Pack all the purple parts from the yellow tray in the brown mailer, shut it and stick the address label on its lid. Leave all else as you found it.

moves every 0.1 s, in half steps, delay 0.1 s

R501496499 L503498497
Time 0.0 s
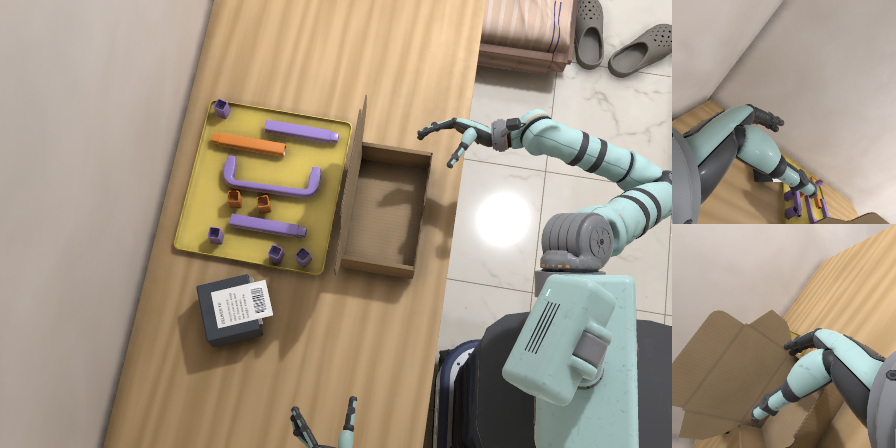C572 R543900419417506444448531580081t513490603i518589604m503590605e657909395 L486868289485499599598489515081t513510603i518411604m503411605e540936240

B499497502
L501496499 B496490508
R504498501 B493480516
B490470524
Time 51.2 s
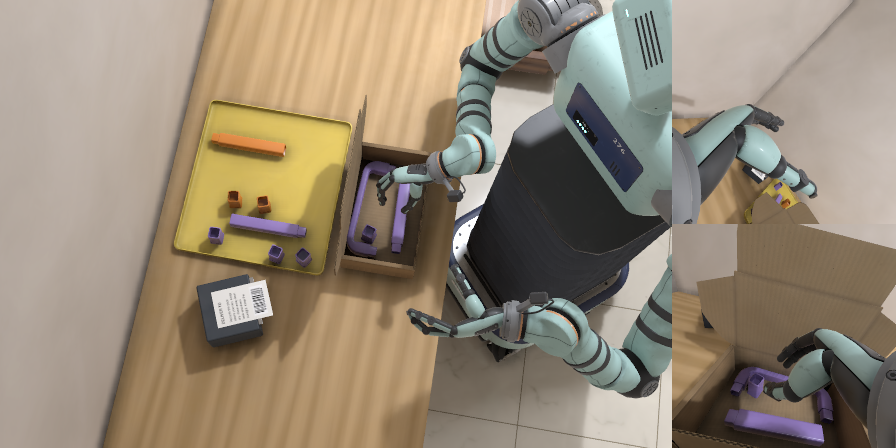C572 R522911394468582453409488540033t513516604i518562605m504562605e571910471 L532835330431499572572489569081t513510603i518411604m503411605e625890304

R518484510e507502504
R506492505
R503496503
hold
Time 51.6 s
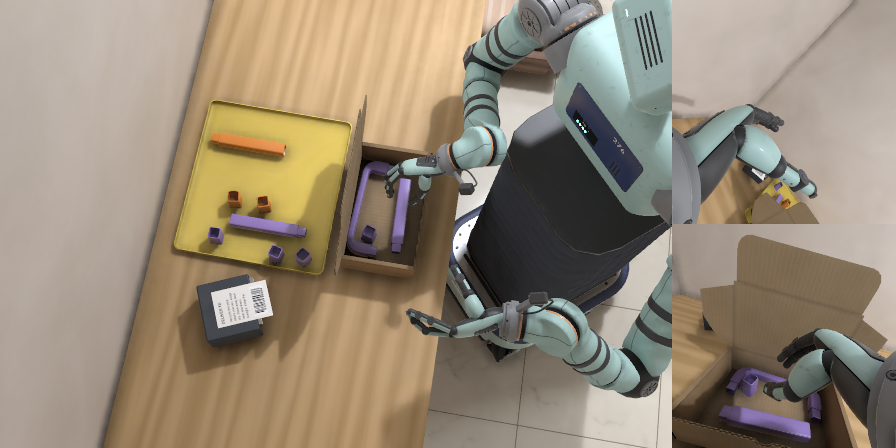C572 R525908396467583454409485538033t513516604i518562605m504562605e573910472 L532835330431499572572488569081t513510603i518411604m503411605e625890304

hold
hold
B500501498
B500503493
B500505486
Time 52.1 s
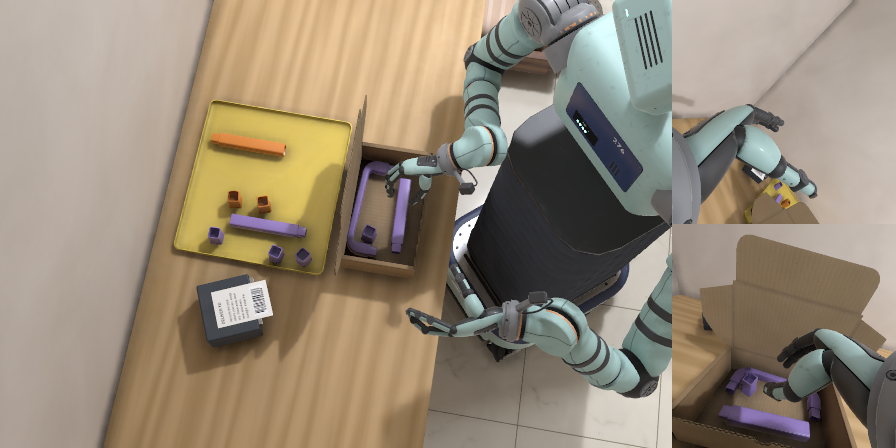C572 R525908397467583454409485539033t513516604i518562605m504562605e573910472 L531835330431500573572489568081t513510603i518411604m503411605e625890304

B500508479
B500511472
B500514465
B500517458
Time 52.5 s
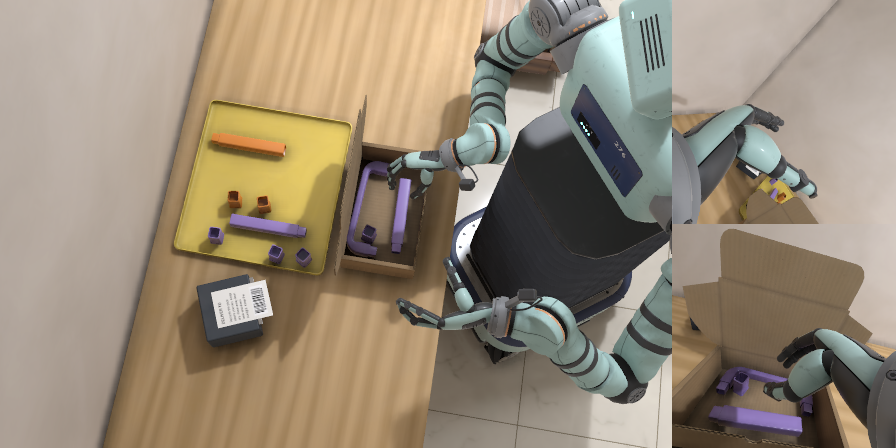C572 R526908401464583457412485545033t513516604i518562605m504562605e579910473 L528835334437500578577489563081t513510603i518411604m503411605e620890301

B500519452
B500521446
B500523441
B500525435
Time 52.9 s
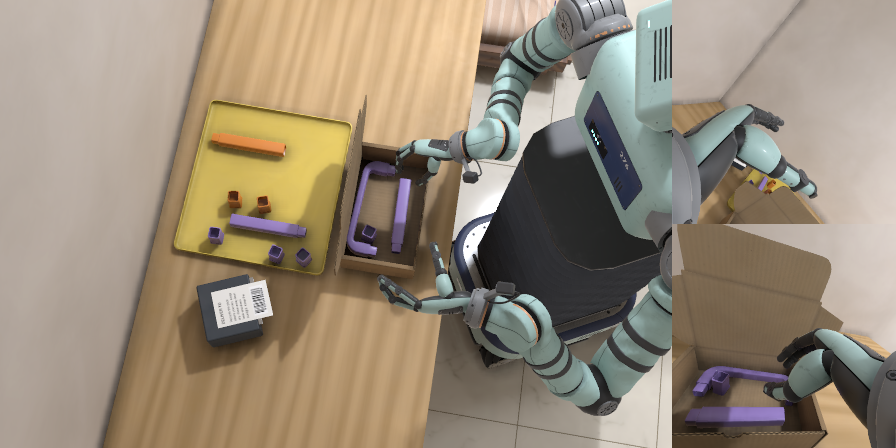C572 R530908409457583463420485558033t513516604i518562605m504562605e592910472 L521835343450500586586489550081t513510603i518411604m503411605e608890297

B501527431
B501528428
B501529425
B501530422
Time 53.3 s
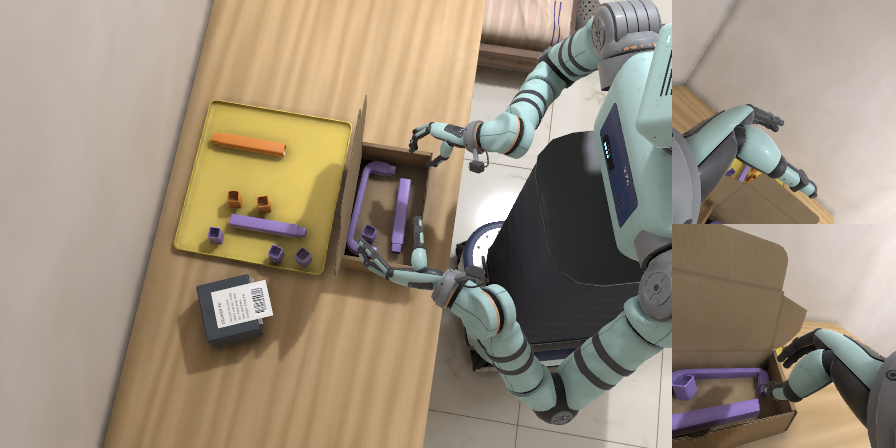C572 R537908419450583473435485574033t513516604i518562605m504562605e611910468 L514835357470499595595489530081t513510603i518411604m503411605e589890293

B501531420
B501531419
B501532419
B501532419
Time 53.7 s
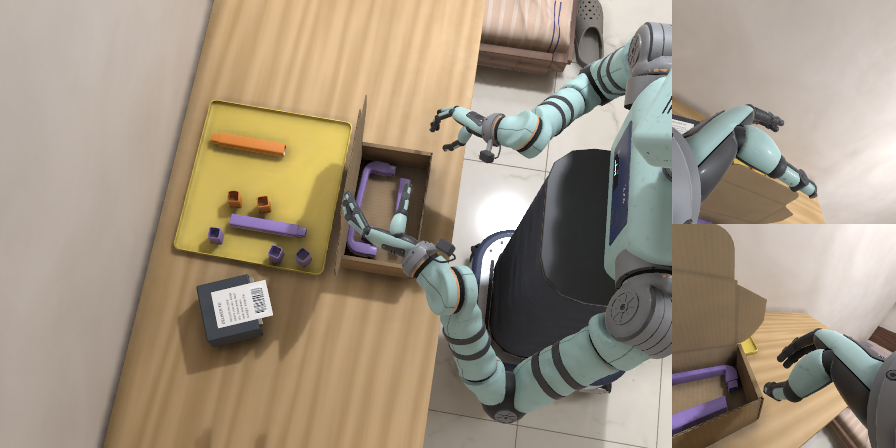C572 R548908429445583486455485588033t513516604i518562605m504562605e631910458 L510835375494499600599489506081t513510603i518411604m503411605e567890294

B501531420
B501531421
B501530423
B501529426
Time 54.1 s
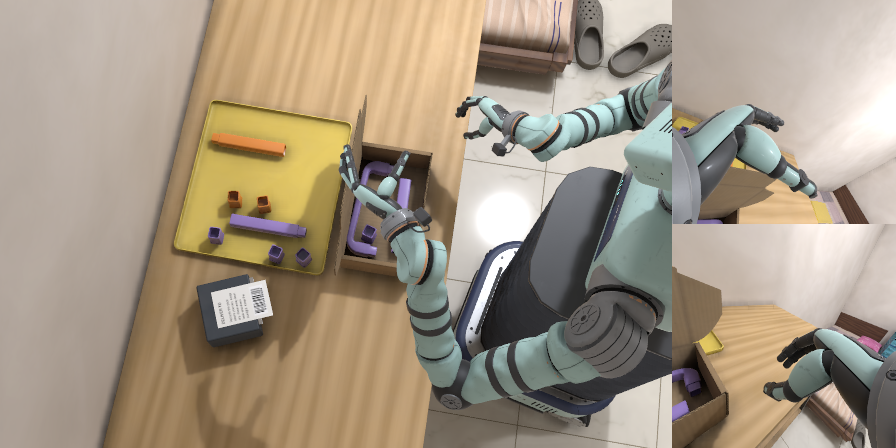C572 R561908436444583500478485596033t513516604i518562605m504562605e649910443 L510835392519499598597489481081t513510603i518411604m503411605e546890300

B501527430
B500526434
B500524438
B500522443
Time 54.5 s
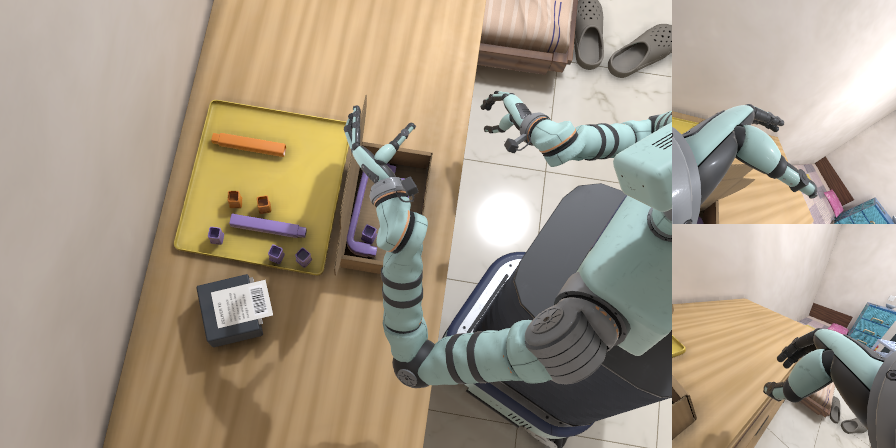C572 R573908439445583512500485599033t513516604i518562605m504562605e660910427 L514835407540499592591488461081t513510603i518411604m503411605e529890310

B500520449
B500518455
B500515462
B500512469
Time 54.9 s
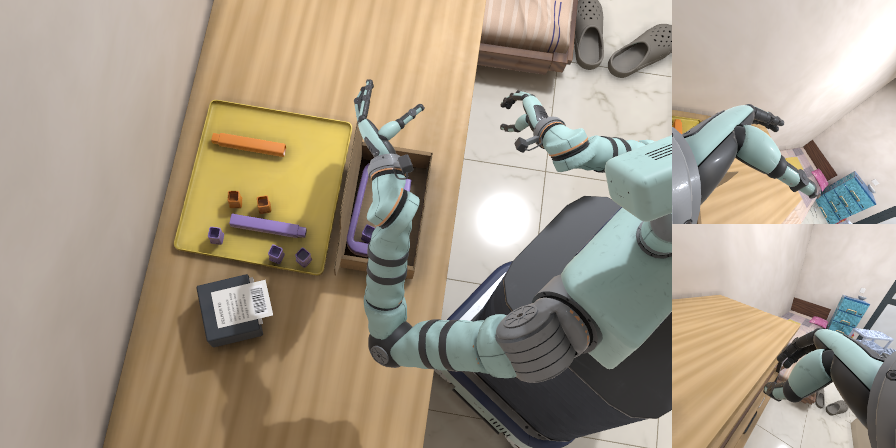C572 R581908439448583521515485598033t513516604i518562605m504562605e667910413 L519835417553499585584489447081t513510603i518411604m503411605e518890319

B500509475
B500507482
B500504490
hold
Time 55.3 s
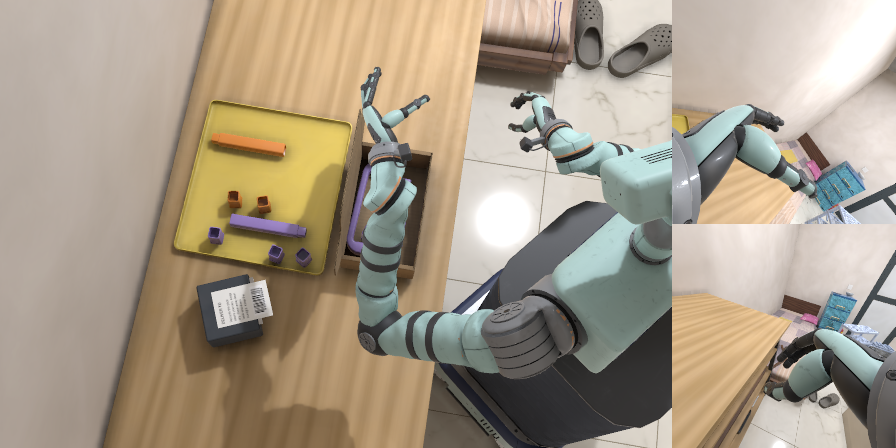C572 R585908439449583524521485596033t513516604i518562605m504562605e669910406 L522835421559499581580489441081t513510603i518411604m503411605e513890325

hold
L493504496496504507500t500499500i500501500m500501500
L481512491494508516500t500494501i500506501m500507500
L471518487491514522500t500488501i500511501m500512500
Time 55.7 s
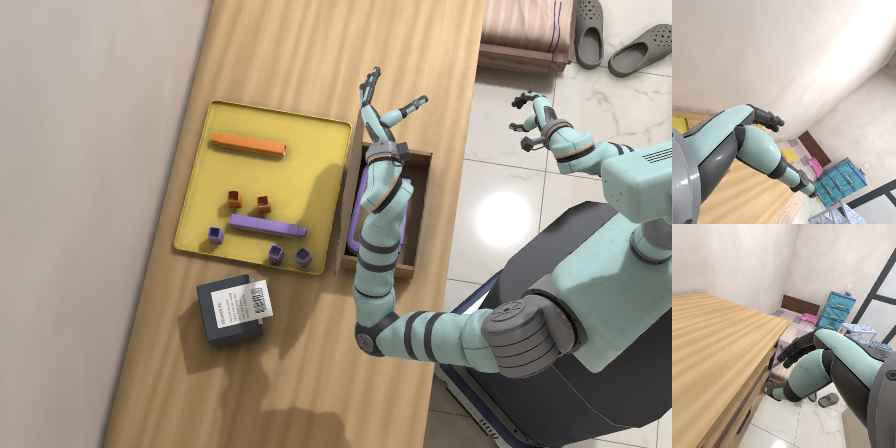C572 R586908440449583524522485596033t513516604i518562605m504562605e669910406 L520837421561504579579491440081t513509604i518412605m503411605e511889324

L464524486489516527500t500485501i500514501m500512500
L461526484490516529500t500488500i500512500m500512500
L461526484489516527500t500490500i500510500m500511500
L461526486487516529500t500492500i500504500m500504500
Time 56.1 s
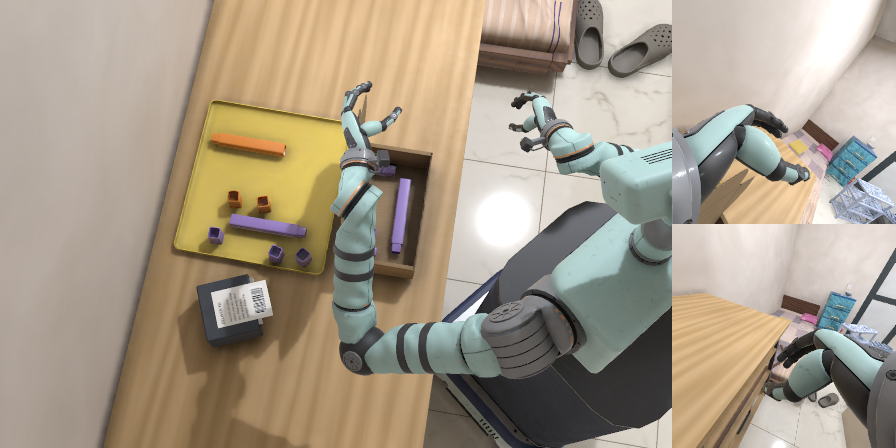C572 R586908439449583524522485596033t513516604i518562605m504562605e669910406 L512843418567522571572501431054t513494605i518428606m503427605e504883315

L461528486489518530500t500498500m500501500
L460532485490518529500t500497500i500502500m500502500e490484491
L457532482490516529500t501487498i500510499m500506499e493488496
L457534482489518530500t500499500i500502500m500502500
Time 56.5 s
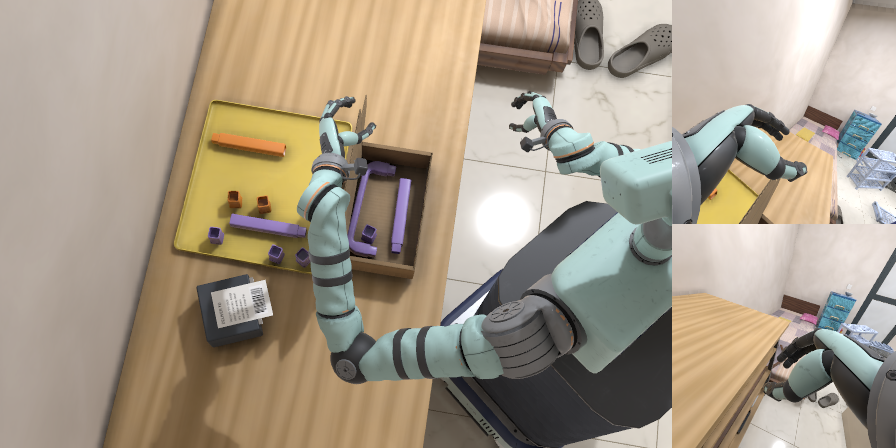C572 R586908439449583524522485596033t513516604i518562605m504562605e669910406 L503852414569543559561510422044t513488605i518432606m504431605e501877310

L457538482489518530500
L458540484490518529500i500496500m500499500
L459544482490518529500t500503500
L461548481490518529500
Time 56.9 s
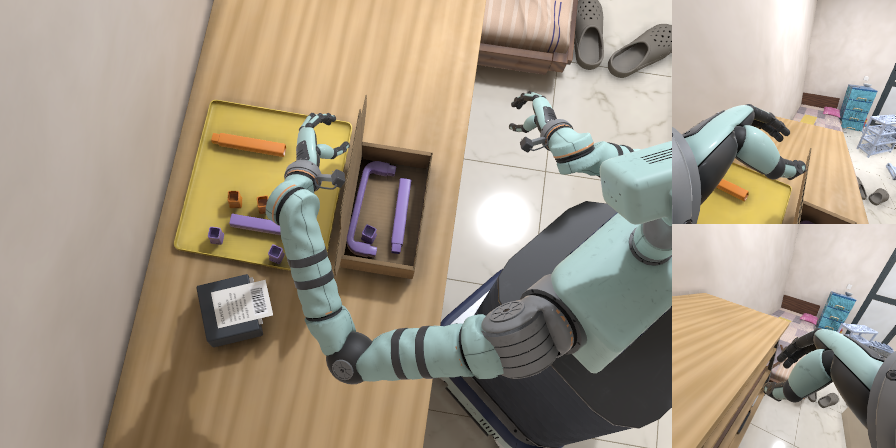C572 R586908439449583524522485596033t513516604i518562605m504562605e669910406 L492861410564562545547515413042t513487605i518433605m504433605e499874310

L461552481490518529500t500501500
L464554481490518532500
L466558478490516532500
L469562477489516530500
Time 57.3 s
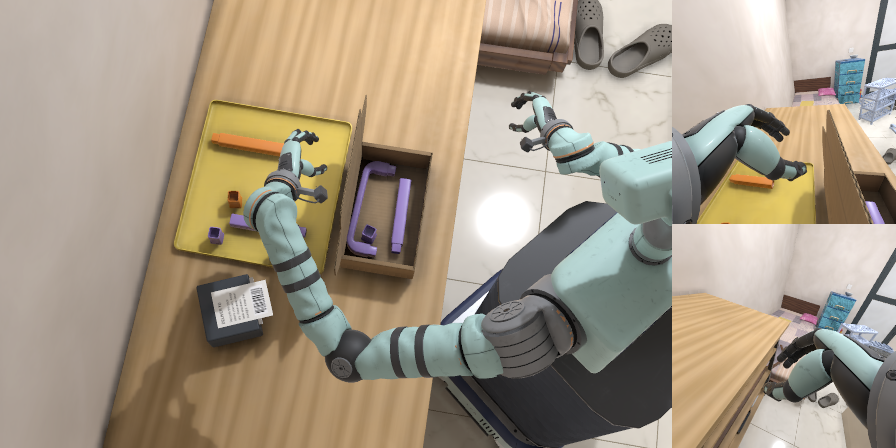C572 R586908439449583524522485596033t513516604i518562605m504562605e669910406 L483875405554578532530518406043t513489605i518433605m504433605e498873311

L471564479489518530500
L472566477490518529500e508512510
L472568477490518529500e510516509
L472570477490518529500
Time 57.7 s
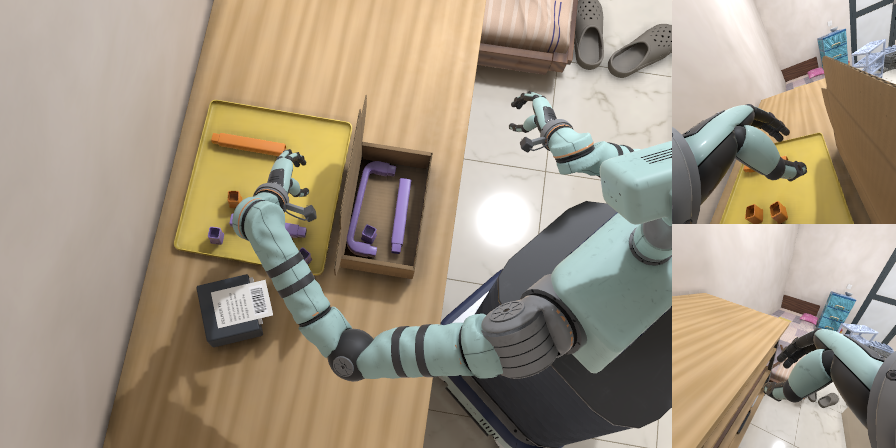C572 R586908439449583524522485596033t513516604i518562605m504562605e669910406 L475891400539590519513516402043t513489605i518433605m504433605e499875311

L475572477489518530500
L475574477489518530500
L473574476490518529500
L475570477490516529500
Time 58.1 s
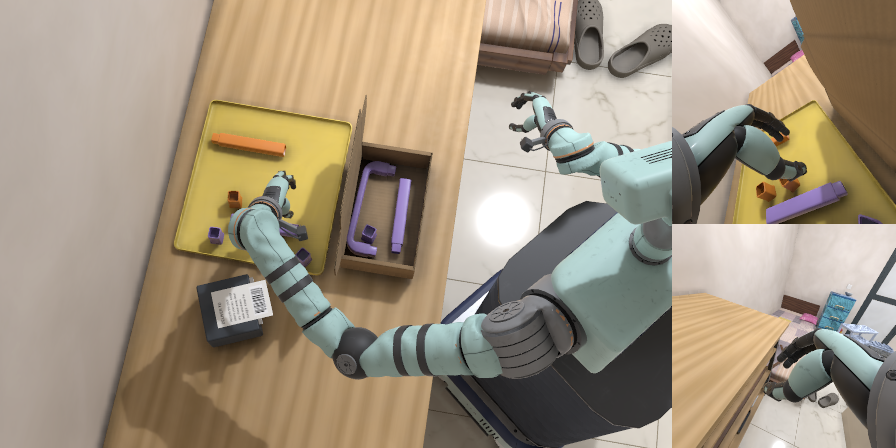C572 R586908439449583524522485596033t513516604i518562605m504562605e669910406 L468908394520598508496509400043t513489605i518433605m504433605e501878313

L479566478491516527500
L484550482494512522500
L489534488495508514500
L495516493496504510500
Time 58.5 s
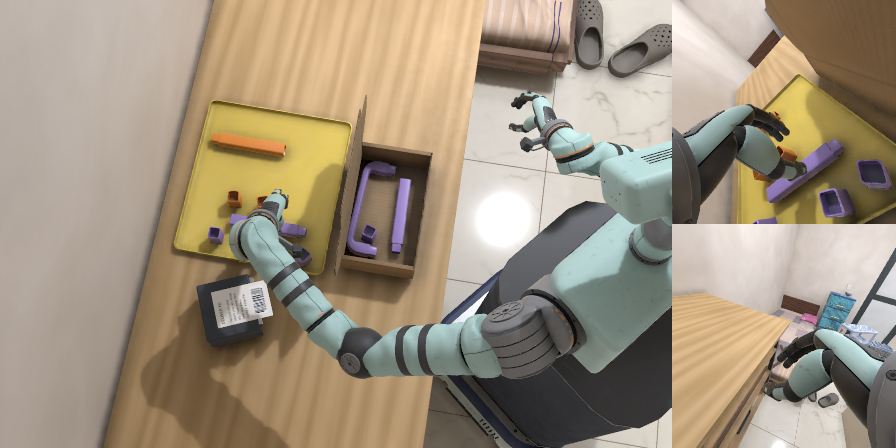C572 R586908439449583524522485596033t513516604i518562605m504562605e669910406 L462922390503600501484502401043t513489605i518433605m504433605e504882313

L500504497
hold
L503496500500500500500
hold
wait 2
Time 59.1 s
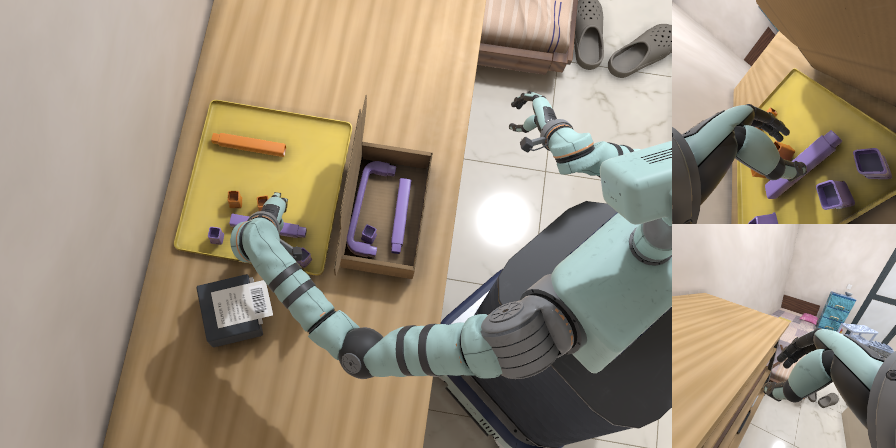C572 R586908439449583524522485596033t513516604i518562605m504562605e669910406 L462924389500600500483500401043t513489605i518433605m504433605e504882313

hold
L503492500
hold
L503494500
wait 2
L506516503500502500500
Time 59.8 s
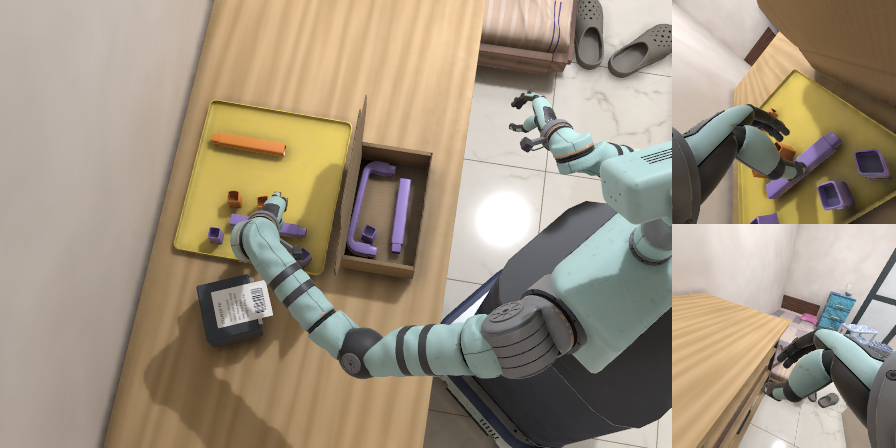C572 R586908439449583524522485596033t513516604i518562605m504562605e669910406 L462923389500600500483500401043t513489605i518433605m504433605e504882313

L507534504500504500500
L506538503
L506536503500502500500
L504532501
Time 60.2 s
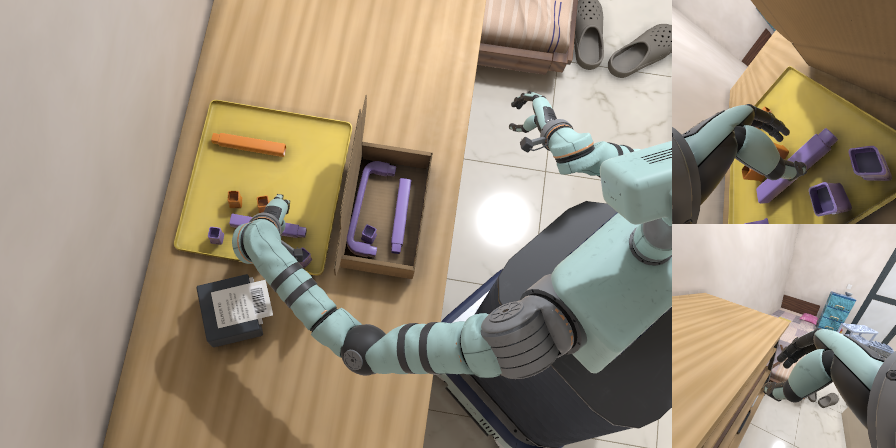C572 R586908439449583524522485596033t513516604i518562605m504562605e669910406 L463930390500600500481500402043t513489605i518433605m504433605e505884315

L503528500
L501526499
L503524500
L503514500
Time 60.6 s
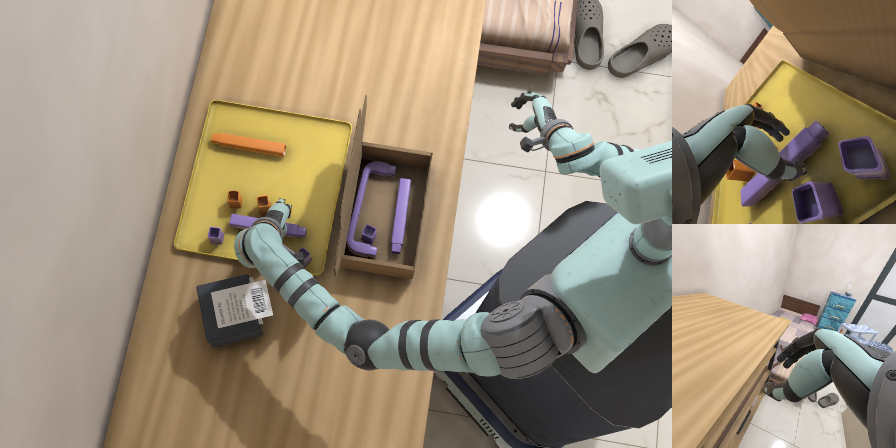C572 R586908439449583524522485596033t513516604i518562605m504562605e669910406 L463937390501600500480500402043t513489605i518433605m504433605e507885318

hold
hold
hold
Lt500494500i500506500m500505500
Lt500489500i500511500m500511500
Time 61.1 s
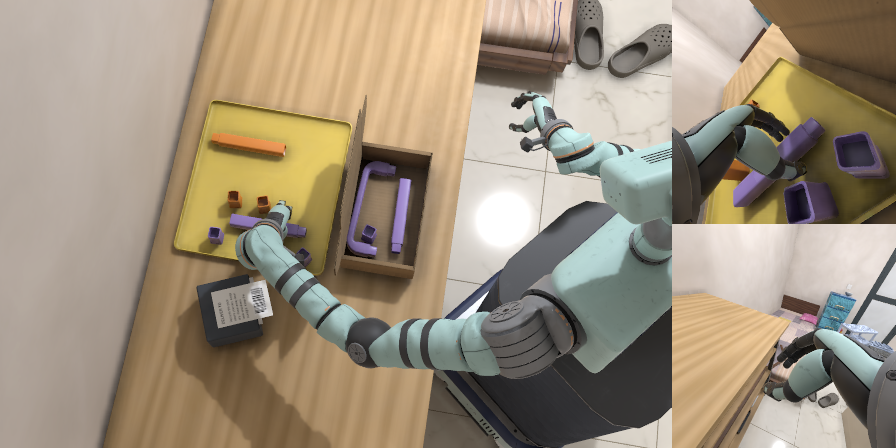C572 R586908439449583524522485596033t513516604i518562605m504562605e669910406 L463940390500600500480500402043t513489605i518433605m504433605e507886318

Lt500488500i500512500m500511500
Lt500497500i500502500m500501500
Lt501488497i500508498m500503499
Lt502477492i499515495m500507498
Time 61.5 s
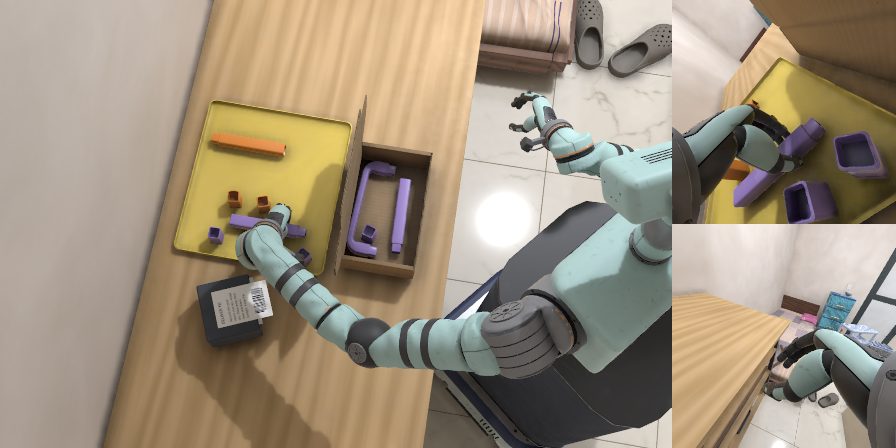C572 R586908439449583524522485596033t513516604i518562605m504562605e669910406 L463940390500600500480500402024t513479605i518443606m504442605e507886318

Lt503470487i499521492m500511496
hold
L503482500t503472488i500521492m500511497
L503460500
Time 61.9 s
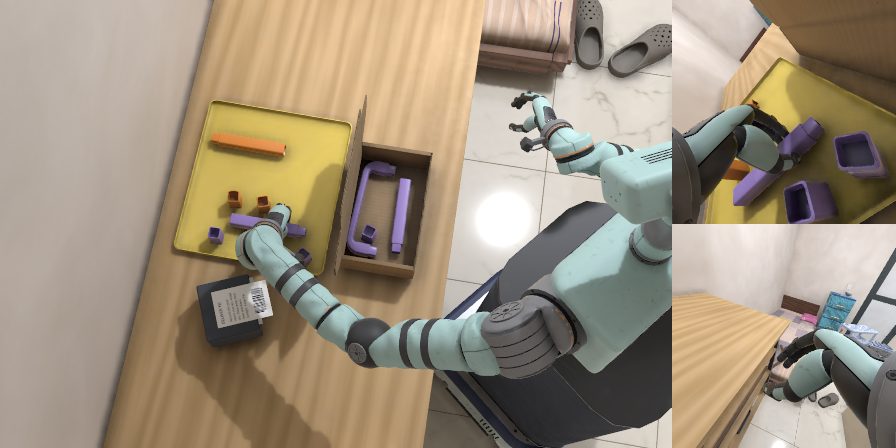C572 R586908439449583524522485596033t513516604i518562605m504562605e669910406 L463940390500600500480500402019t513475604i517444605m503443605e507886318

L504438490499498504500t503473489m501510497
L503424476500494508500t503475490i497517494m501509496
L503422455499492510500t503478492i497515495m500508497
L504430430499490513500t503480493i497513496m500507497e499490418
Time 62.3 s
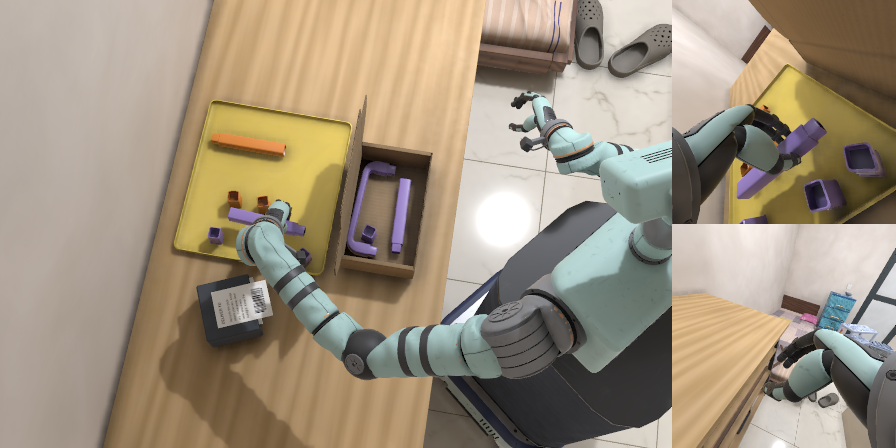C572 R586908439449583524522485596033t513516604i518562605m504562605e669910406 L463928388497600500483499402019t512476604i520445605m504443605e505884311

L504444415498490514500t503482494e508492408
L505456405498490514500t502483495i499513496m500506498
L505468399498488514500
L505478396498486514500
